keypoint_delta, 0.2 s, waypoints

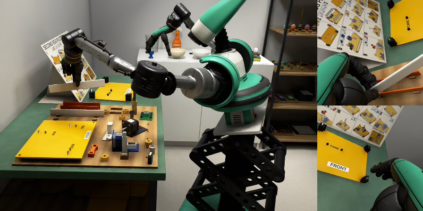R 9 316 1453, 0 100 0, -92 0 40, 96, tips 15 -12 123, 21 106 124, 4 106 125, -13 107 122, -28 104 102. L -312 382 1145, -2 100 0, 36 1 -93, 0, tips 15 -40 124, 24 -53 126, 7 -53 125, -10 -43 56, -22 -41 51. Base. Camera 1378, 1 38 92, 100 -3 0

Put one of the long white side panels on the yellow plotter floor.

R500500500 L503492552502501500496500497t503479491i497512495m499509495r500500500l500500500 B500500500
